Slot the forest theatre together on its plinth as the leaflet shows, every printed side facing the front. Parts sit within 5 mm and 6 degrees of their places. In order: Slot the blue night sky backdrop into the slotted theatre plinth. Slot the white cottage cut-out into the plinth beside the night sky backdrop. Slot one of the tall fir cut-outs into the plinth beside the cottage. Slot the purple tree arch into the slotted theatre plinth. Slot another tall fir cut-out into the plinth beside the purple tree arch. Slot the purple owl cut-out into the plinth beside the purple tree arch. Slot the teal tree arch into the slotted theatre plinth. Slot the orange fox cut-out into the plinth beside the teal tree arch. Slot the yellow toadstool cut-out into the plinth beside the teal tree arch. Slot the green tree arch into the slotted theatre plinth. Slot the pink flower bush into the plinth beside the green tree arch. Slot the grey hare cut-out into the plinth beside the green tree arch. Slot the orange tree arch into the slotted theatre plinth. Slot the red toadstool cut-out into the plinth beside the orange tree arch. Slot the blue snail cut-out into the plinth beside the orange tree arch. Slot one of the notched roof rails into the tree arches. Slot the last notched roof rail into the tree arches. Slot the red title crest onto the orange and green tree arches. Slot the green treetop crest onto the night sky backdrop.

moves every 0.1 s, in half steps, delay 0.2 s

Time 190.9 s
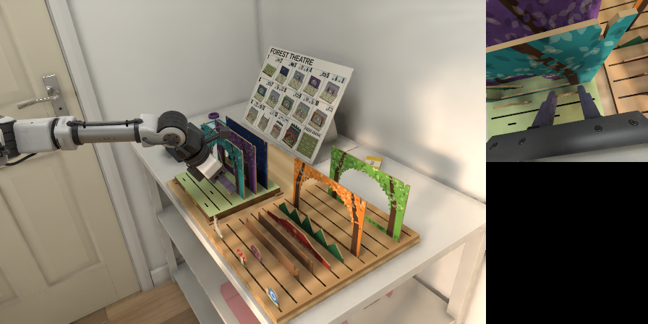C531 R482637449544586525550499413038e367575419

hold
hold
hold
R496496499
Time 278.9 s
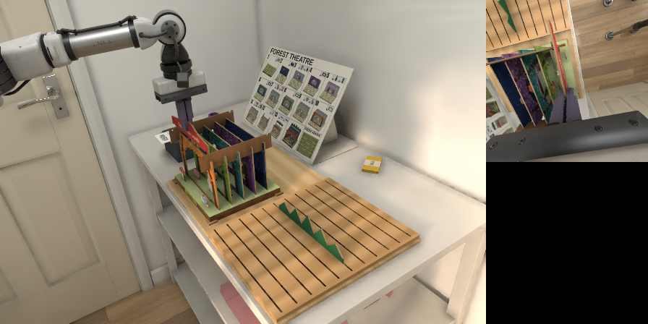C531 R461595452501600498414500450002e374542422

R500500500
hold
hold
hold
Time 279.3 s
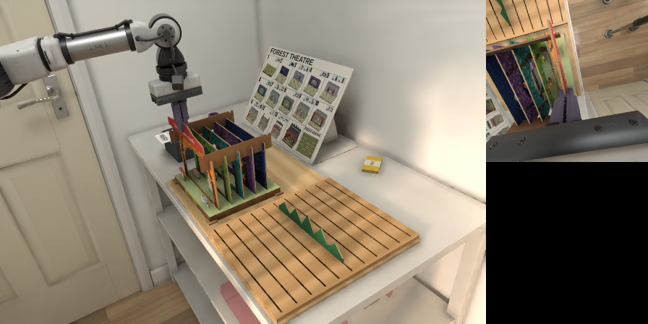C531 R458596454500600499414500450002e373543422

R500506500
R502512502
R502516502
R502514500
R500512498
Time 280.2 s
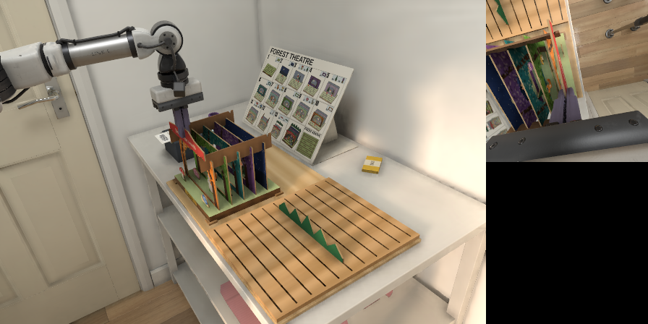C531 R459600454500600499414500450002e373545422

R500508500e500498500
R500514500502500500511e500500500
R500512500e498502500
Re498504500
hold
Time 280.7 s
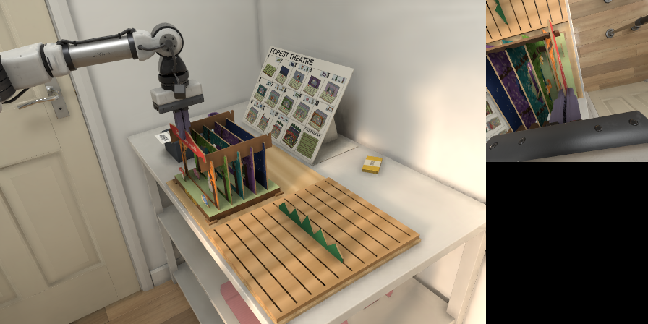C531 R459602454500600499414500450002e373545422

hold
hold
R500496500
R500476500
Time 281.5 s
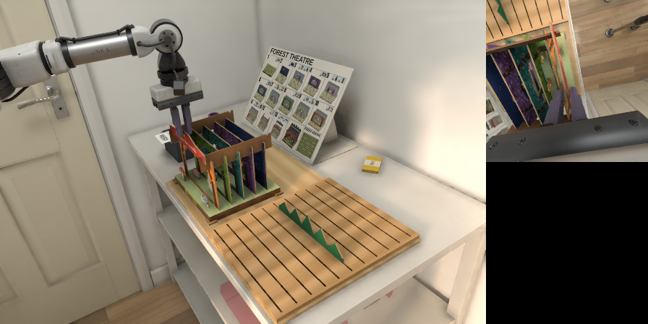C531 R459598454500600500414500450013e373544422

R552496477498500500507e539496512
R573510468e556500516
R588514462e568504518
R595522457e576506517
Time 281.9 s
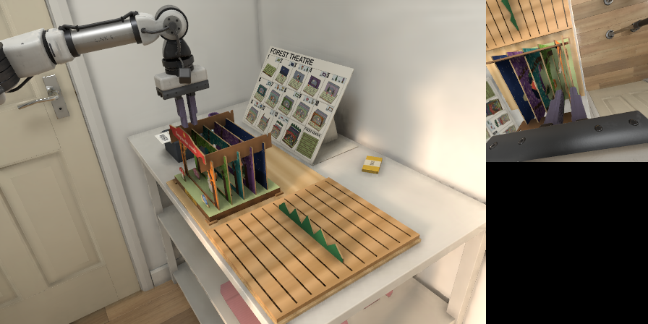C531 R465592451500600499414500450013e378540423

R593530455e577514515
R587542454e573516510
R582552451
R575560452
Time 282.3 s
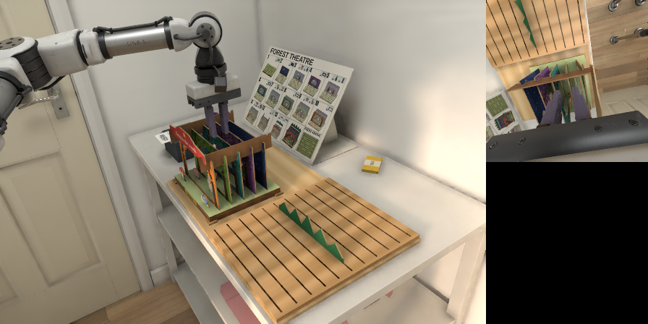C531 R483597443500600499414500450020e393542426

R571564454
R569568453e563534501
R571566454e565532497
R573562456e574530492
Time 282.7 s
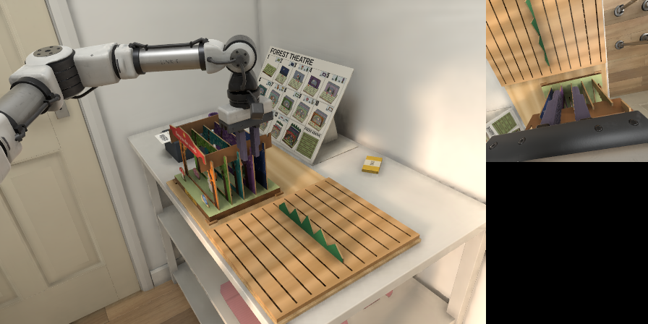C531 R499609432500600499414499450020e408548428

R575560458e572532488
R566552463e562530487
R551540471e552522487
R529522484
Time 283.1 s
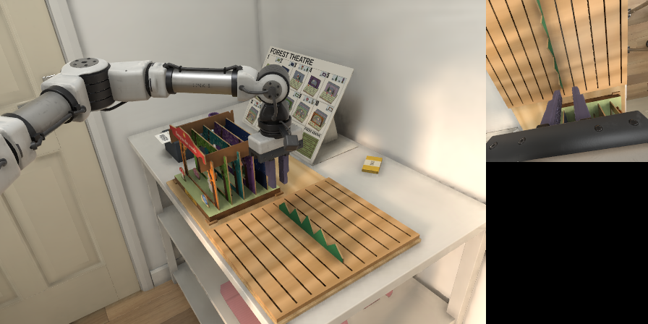C531 R514622423500600499414499450020e423554426

hold
hold
R500498500
R503498496
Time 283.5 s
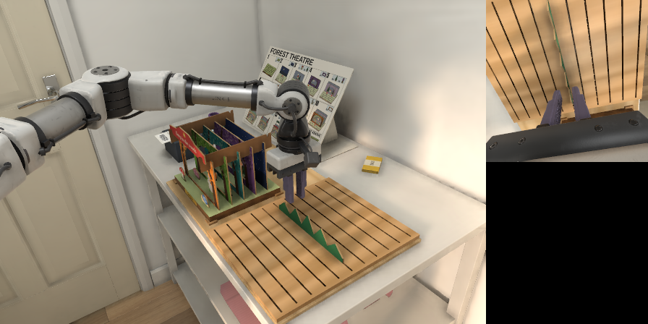C531 R521628419500600499414500450020e431557424

R516502476
R527506455
R529516452
R521524463
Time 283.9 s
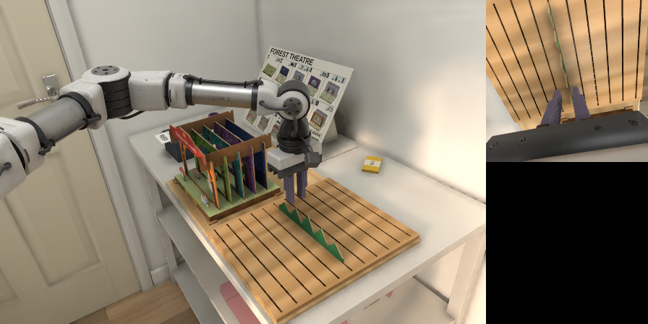C531 R522628417500600499414500450020e432558424

R511532479e515510494
R503534492
R500534500
R500532500
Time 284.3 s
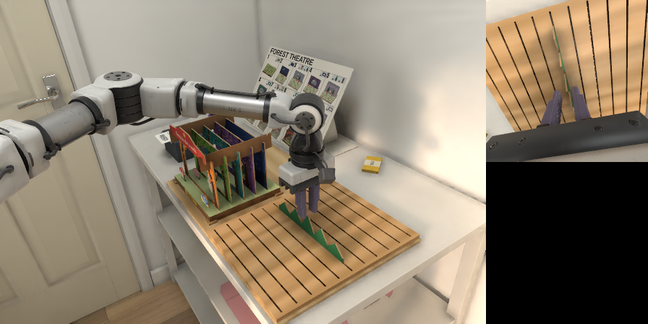C531 R527632409500600499413500450020e437560422

R500520500
R500508500
hold
R500500500500500500480
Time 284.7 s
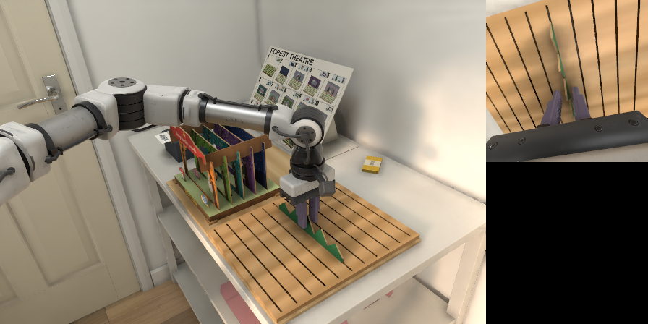C531 R527638409500600499413500450020e437563422

hold
hold
hold
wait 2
R500498500
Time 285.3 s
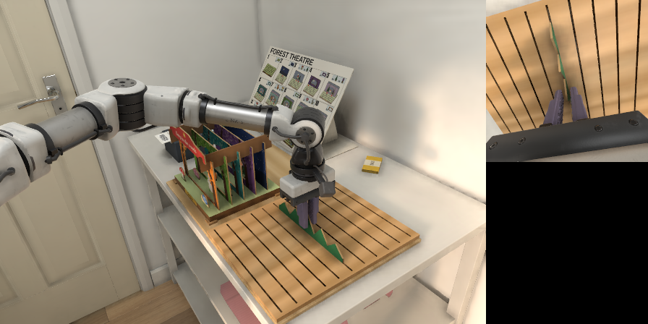C531 R527639409500600499413500450007e438563422

R500484500
R502468502
R505456511
R507446521e500470502
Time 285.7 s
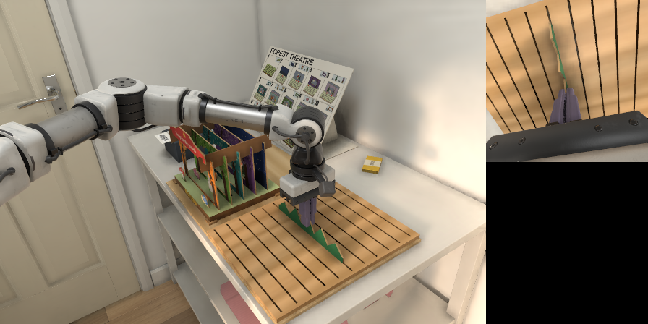C531 R527637408500600499413500450002e437563422

R513432538
R517422553
R515418565
R508420570e505462495
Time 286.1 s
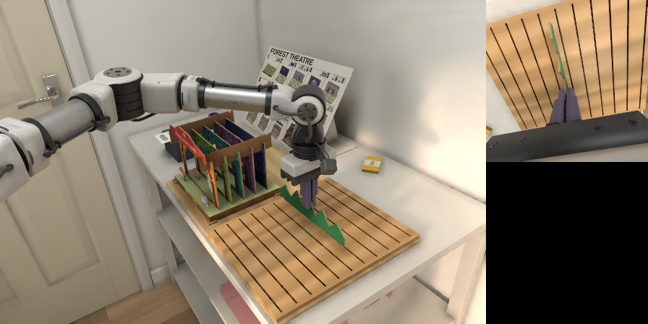C531 R529626413500600499414500450002e438557422

R500420573e503458494
R493420576e501460494
R483428578e492470497
R470436581e488472500
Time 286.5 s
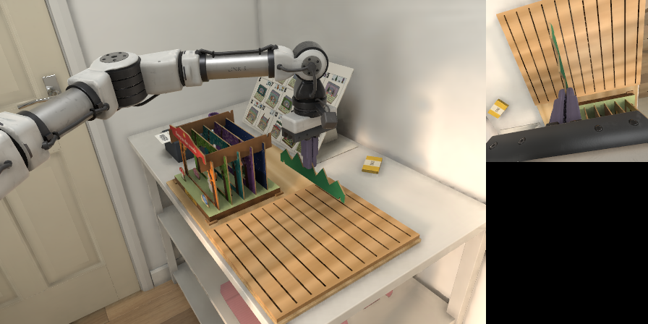C531 R531609427500600499414500450002e439550420

R456450583e477478505
R445460585e471482508
R438472584e464490511
R432480581e460490511
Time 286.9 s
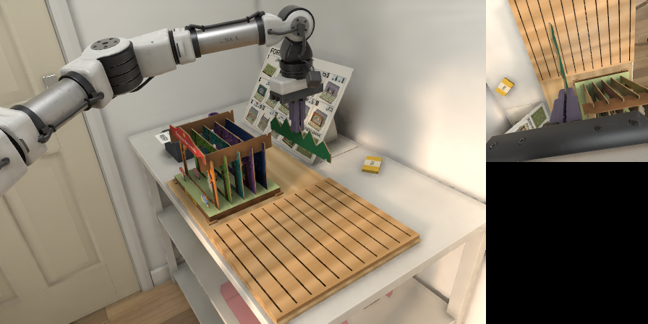C531 R525596444500600499413500450002e437544420

R426488578
R424492578502498500500
R429498573
R436504564
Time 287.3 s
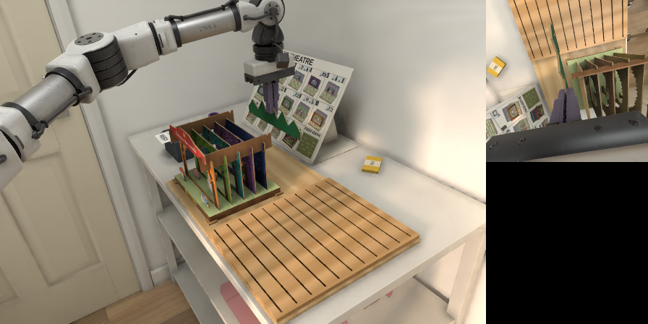C531 R513591460500600499414500450002e429542423

R453510546e479502505
R470512528
R488508512
R497504506
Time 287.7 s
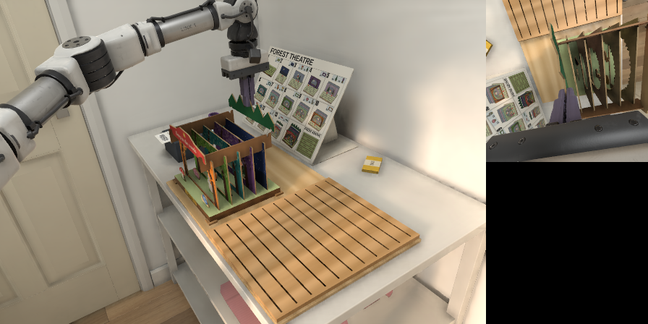C531 R498592475500600500414500449002e423543425

hold
hold
R500506498
R502512498
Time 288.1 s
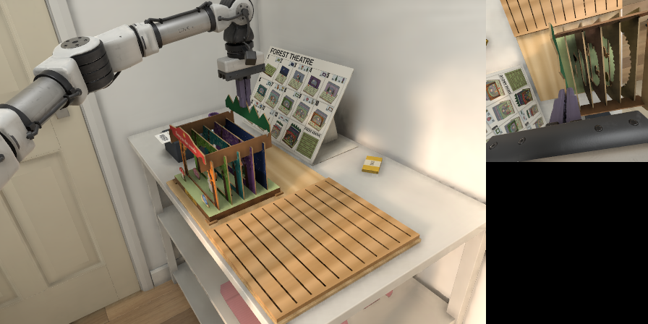C531 R497593477500600500414500449002e422543425

R502516498
R500514500
R498512500
R498510500
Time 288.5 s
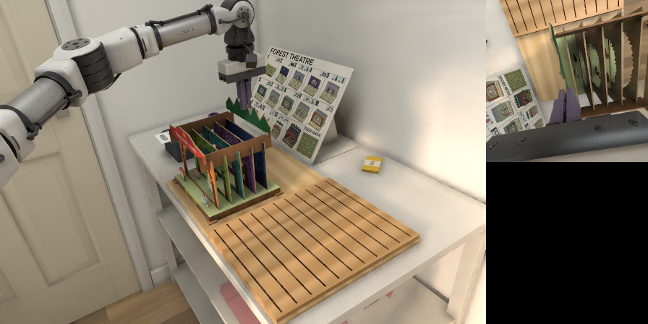C531 R497595477500600500414500449002e422544425

R500506500
hold
hold
hold
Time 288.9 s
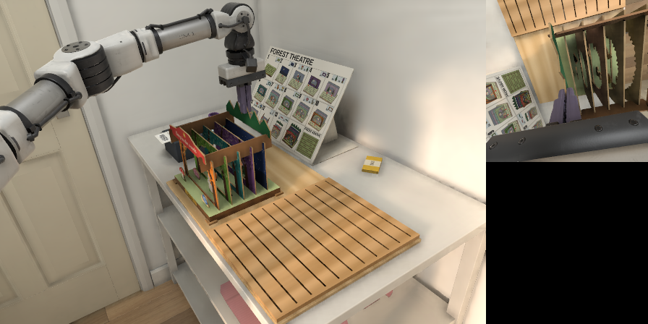C531 R497597476500600500414500449002e422545426

R500506500
R500514500500502500511
R500512500
hold
hold
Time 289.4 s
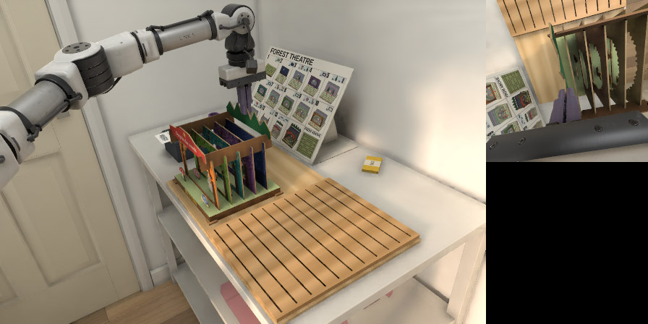C531 R497598476500600500414500450002e422546426

hold
hold
R500498500
R500480500
